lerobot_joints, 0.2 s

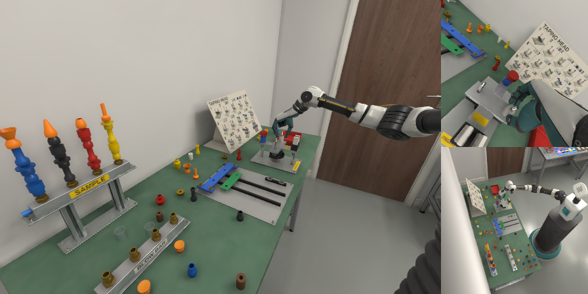R joints 25 62 68 63 -67 -11, 463 -663 128, -1 1 -100, 99 -17 -1, 23, tips 14 26 124, 24 64 126, 6 65 126, -11 43 56, -22 41 51. Torso joints 378. Base. Camera 475 282 510, 27 -85 -44, -95 -30 -1
{"j1.pos": 24.8, "j2.pos": 62.4, "j3.pos": 68.2, "j4.pos": 63.0, "j5.pos": -66.7, "j6.pos": -10.7, "grip.pos": 24, "thumb_x.pos": 14.4, "thumb_y.pos": 26.2, "thumb_z.pos": 124.3, "index_x.pos": 23.8, "index_y.pos": 63.5, "index_z.pos": 125.5, "middle_x.pos": 6.0, "middle_y.pos": 64.8, "middle_z.pos": 125.6, "ring_x.pos": -10.5, "ring_y.pos": 42.6, "ring_z.pos": 56.0, "little_x.pos": -22.1, "little_y.pos": 41.3, "little_z.pos": 51.1, "t1.pos": 377.7, "forward.pos": 0.0, "left.pos": 0.0, "turn_left.pos": 0.0}

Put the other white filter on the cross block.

{"j1.pos": 26.2, "j2.pos": 64.2, "j3.pos": 72.2, "j4.pos": 63.0, "j5.pos": -70.6, "j6.pos": -7.1, "grip.pos": 36, "thumb_x.pos": 14.4, "thumb_y.pos": 22.3, "thumb_z.pos": 124.3, "index_x.pos": 23.8, "index_y.pos": 72.0, "index_z.pos": 125.5, "middle_x.pos": 6.0, "middle_y.pos": 72.3, "middle_z.pos": 125.6, "ring_x.pos": -10.5, "ring_y.pos": 41.1, "ring_z.pos": 61.7, "little_x.pos": -21.7, "little_y.pos": 39.8, "little_z.pos": 55.8, "t1.pos": 377.7, "forward.pos": 0.0, "left.pos": 0.0, "turn_left.pos": 0.0}
